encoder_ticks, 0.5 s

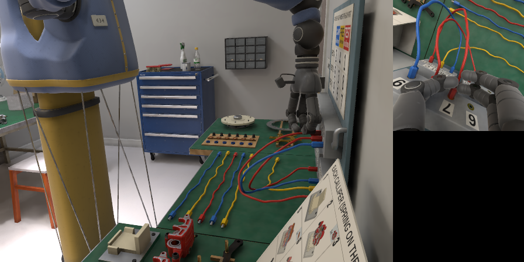R joints 99 19 -118 71 -73 11 21, 940 -177 223, 2 -12 -99, -50 86 -11, 0, tips 0 -12 158, 15 14 159, -15 7 161. Torso joints 843. Base. Camera 1048 -1067 499, -42 86 -29, 90 43 -5
3179,2266,701,2856,1213,2172,2292,0,0,-12,158,15,14,159,-15,7,161,843,0,0,2048

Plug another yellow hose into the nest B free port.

3216,2273,685,2900,1217,2198,2304,35,0,-30,159,15,27,160,-15,27,160,844,0,0,2048
